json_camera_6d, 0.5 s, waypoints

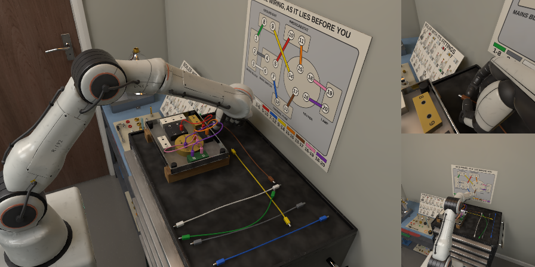R 66 -33 1229, -36 58 73, 50 -55 67, 0, tips 24 51 154, 26 79 157, 9 63 93, -14 59 83, -30 58 75. Base. Camera 740, 0 -80 -60
{"arm": {"position": [0.066, -0.033, 1.229], "rotation": [-0.792, -0.604, 0.092, 0.496, -0.548, 0.673], "gripper": 0.000, "thumb": [0.024, 0.051, 0.154], "index": [0.026, 0.079, 0.157], "middle": [0.009, 0.063, 0.093], "ring": [-0.014, 0.059, 0.083], "little": [-0.030, 0.058, 0.075]}, "base": [0.000, 0.000, 0.000]}

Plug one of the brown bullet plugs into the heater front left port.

{"arm": {"position": [0.069, -0.041, 1.222], "rotation": [-0.792, -0.600, 0.108, 0.503, -0.542, 0.673], "gripper": 0.000, "thumb": [0.025, 0.054, 0.153], "index": [0.027, 0.076, 0.155], "middle": [0.009, 0.063, 0.094], "ring": [-0.015, 0.060, 0.083], "little": [-0.030, 0.057, 0.076]}, "base": [0.000, 0.000, 0.000]}
